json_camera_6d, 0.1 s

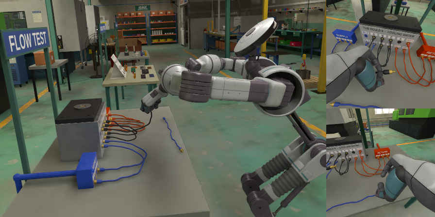R 44 -84 1973, -18 95 -25, -92 -7 39, 10, tips 24 37 133, 26 80 135, 9 54 93. L -74 15 1709, -6 66 75, 82 -40 42, 0, tips 24 -46 133, 28 -65 136, 9 -56 78. Base. Camera 667, -5 -96 -28
{"right": {"position": [0.044, -0.084, 1.973], "rotation": [-0.356, -0.300, -0.885, -0.918, -0.066, 0.392], "gripper": 0.010, "thumb": [0.024, 0.037, 0.133], "index": [0.026, 0.080, 0.135], "middle": [0.009, 0.054, 0.093]}, "left": {"position": [-0.074, 0.015, 1.709], "rotation": [-0.572, -0.642, 0.511, 0.818, -0.399, 0.415], "gripper": 0.000, "thumb": [0.024, -0.046, 0.133], "index": [0.028, -0.065, 0.136], "middle": [0.009, -0.056, 0.078]}, "base": [0.000, 0.000, 0.000]}

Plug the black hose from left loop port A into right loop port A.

{"right": {"position": [0.044, -0.084, 1.974], "rotation": [-0.356, -0.302, -0.885, -0.918, -0.065, 0.392], "gripper": 0.010, "thumb": [0.024, 0.036, 0.133], "index": [0.026, 0.080, 0.135], "middle": [0.009, 0.054, 0.093]}, "left": {"position": [-0.095, 0.014, 1.719], "rotation": [-0.693, -0.592, 0.411, 0.709, -0.459, 0.536], "gripper": 0.000, "thumb": [0.026, -0.062, 0.124], "index": [0.031, -0.050, 0.126], "middle": [0.009, -0.056, 0.078]}, "base": [0.000, 0.000, 0.000]}
